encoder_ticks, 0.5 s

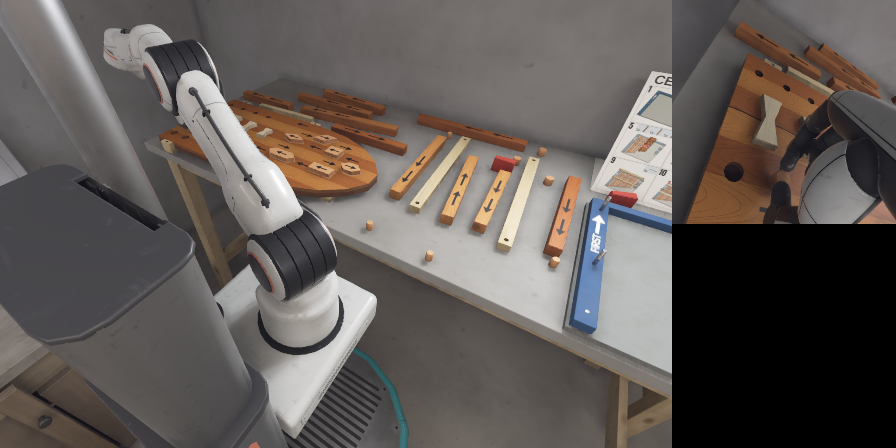R joints -73 49 52 -67 96 67, 396 663 907, 1 0 -100, 96 -26 0, 6, tips 24 46 155, 26 82 157, 9 64 90, -14 61 80, -31 59 73. Torso joints 421. Base. Camera -196 -256 1409, 60 41 -69, 55 -83 -1
1212,2608,2643,1288,3137,2813,6,24,46,155,26,82,157,9,64,90,-14,61,80,-31,59,73,421,0,0,2048

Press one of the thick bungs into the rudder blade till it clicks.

1212,2607,2651,1290,3131,2820,0,27,69,144,30,61,144,9,64,91,-14,62,79,-30,59,72,421,0,0,2048
